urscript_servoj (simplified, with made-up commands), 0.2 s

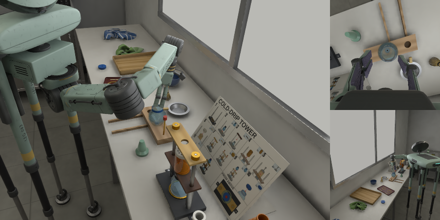R joints 20 109 -77 112 -57 99 69, 515 250 174, -18 -10 -98, -46 89 -1, 68. Torso joints 611. Base. Camera 903 -628 785, -31 76 -57, 92 40 4
servoj([0.3553, 1.9033, -1.3456, 1.9533, -0.9897, 1.7298, 1.1957])
rq_move(110)
set_torso([0.611])
set_base([0.000, 0.000, 0.0000])

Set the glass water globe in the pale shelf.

servoj([0.3282, 1.8923, -1.3561, 1.9545, -0.9951, 1.7200, 1.1830])
set_base([0.000, 0.000, 0.0002])
